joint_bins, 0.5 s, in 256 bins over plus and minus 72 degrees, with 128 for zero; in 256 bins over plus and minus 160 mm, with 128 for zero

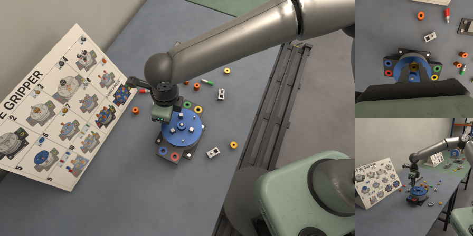R joints -10 45 57 95 -41 64 -157, 399 406 122, 0 0 -100, 83 -55 0, 23. Torso joints 523. Base. Camera 155 464 686, 37 -14 -92, -34 -94 1

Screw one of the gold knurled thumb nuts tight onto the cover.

127 130 126 129 126 125 129 0 128 128 128 128
